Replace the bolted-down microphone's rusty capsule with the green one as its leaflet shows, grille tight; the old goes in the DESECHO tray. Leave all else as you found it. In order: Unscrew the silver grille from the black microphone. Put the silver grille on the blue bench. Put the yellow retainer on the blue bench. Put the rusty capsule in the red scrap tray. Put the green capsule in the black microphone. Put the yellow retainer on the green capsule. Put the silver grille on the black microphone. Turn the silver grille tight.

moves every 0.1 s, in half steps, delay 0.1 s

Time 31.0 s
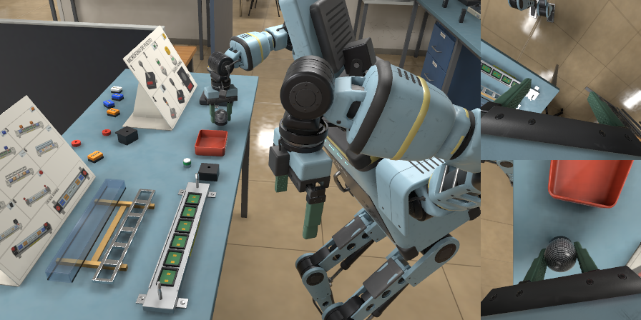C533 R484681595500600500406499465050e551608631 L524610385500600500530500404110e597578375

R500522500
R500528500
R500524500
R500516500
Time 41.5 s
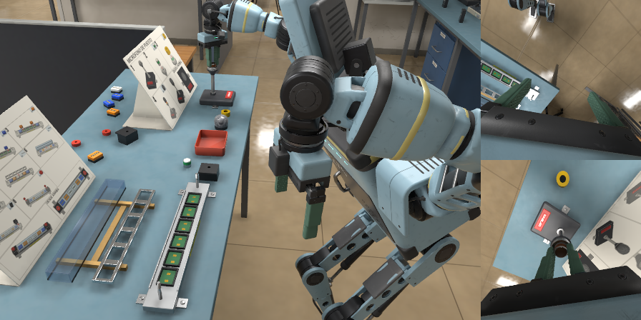C533 R474649654500600500423500437024e546608630 L524610385500600500530500404110e597578375

R500496500500500500490
R500488500
R500476497
R500464492
R502456476
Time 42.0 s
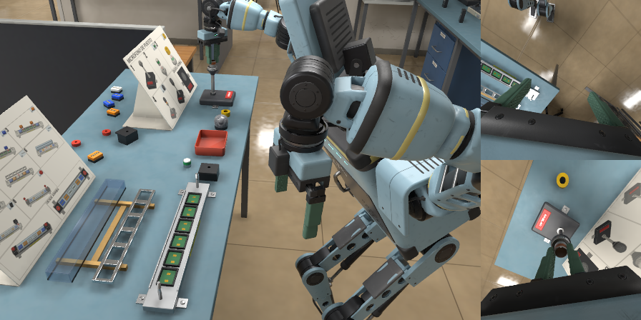C533 R474645653499600500423499437024e546606629 L524610385500600500530500404110e597578375

R503454452
R503466429
R506486410e523468492
R508510400499500499500
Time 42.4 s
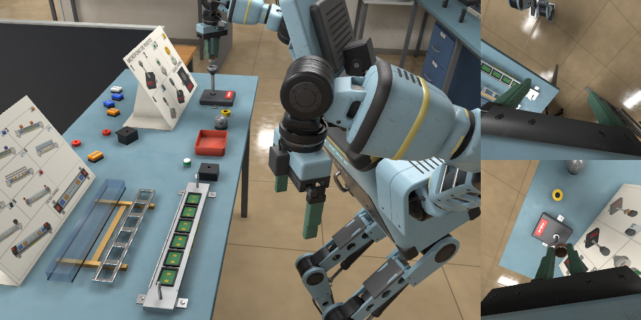C533 R474638639500600501423500437024e549600627 L524610385500600500530500404110e597578375

R508528397
R506538398
R506540395
R506540393
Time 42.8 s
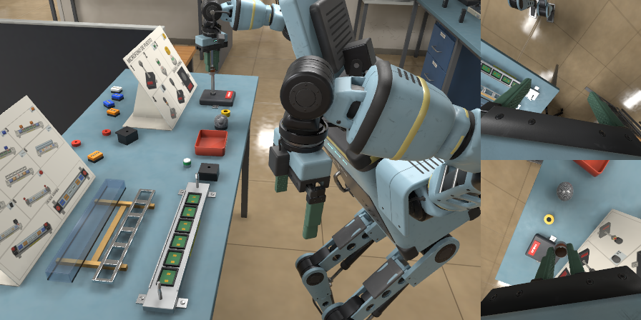C533 R476644617500600501423500437024e552599627 L524610385500600500530500404110e597578375

R506540393
R505542394
R505542394e468504493
R505542394e462498487
